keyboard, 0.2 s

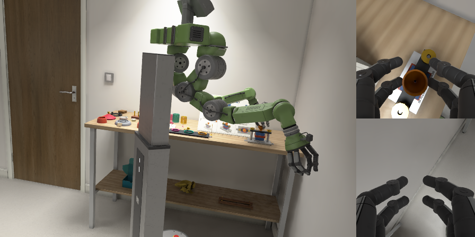R 539 395 998, 42 85 -32, -87 28 -40, 22, tips 18 -19 147, 18 19 147, -18 19 147, -18 -19 147. L 618 419 1823, 53 83 14, 26 0 -96, 40, tips 18 28 147, 18 -28 147, -18 -28 146, -18 27 146. Base. Camera 544, 2 22 97, 100 -8 0

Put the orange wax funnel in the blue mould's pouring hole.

L> z14 thumb 0 3 0 index 0 -3 0 middle 0 -5 1 ring 0 6 1
